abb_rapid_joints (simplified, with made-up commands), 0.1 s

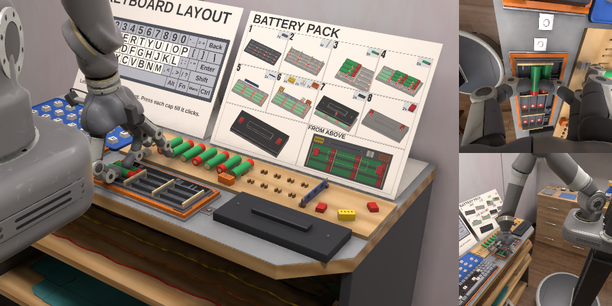R joints -32 45 -5 117 -15 13 39, 509 211 25, 15 -2 -99, 99 -3 15, 10, tips 0 -18 158, 30 106 171, 0 15 160, -30 100 174. Torso joints 829. Base. Camera -289 -550 589, 76 49 -43, 55 -83 2
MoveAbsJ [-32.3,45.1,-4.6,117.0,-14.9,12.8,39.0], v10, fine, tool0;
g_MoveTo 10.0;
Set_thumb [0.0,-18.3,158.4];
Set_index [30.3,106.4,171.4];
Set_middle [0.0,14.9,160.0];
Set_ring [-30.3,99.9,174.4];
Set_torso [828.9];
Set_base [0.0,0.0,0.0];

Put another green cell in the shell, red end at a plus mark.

MoveAbsJ [-32.4,45.1,-4.7,117.0,-14.9,12.8,39.1], v10, fine, tool0;
g_MoveTo 0.0;
Set_thumb [0.0,-15.2,156.1];
Set_index [30.3,109.8,168.6];
Set_middle [0.0,9.9,157.5];
Set_ring [-30.3,99.6,174.6];
Set_base [0.2,0.0,0.0];
